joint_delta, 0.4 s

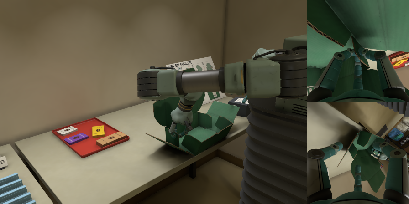R joints 66 68 -74 100 140 -77 -52, 452 -270 942, 1 67 -74, -9 74 66, 83, tips 0 -50 146, 43 25 146, -43 25 146. L joints 82 31 -106 108 81 -85 24, 518 128 840, 33 2 -94, -6 100 0, 0, tips 0 9 146, 3 -4 146, -6 -4 145. Torso joints 381. Base. Camera -221 874 1367, 72 -61 -33, -65 -76 -3

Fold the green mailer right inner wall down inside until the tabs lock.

R356468534329641493247501i500500500m500500500 L497500499496503503495523t500478486i475516477m525515480 B500500500
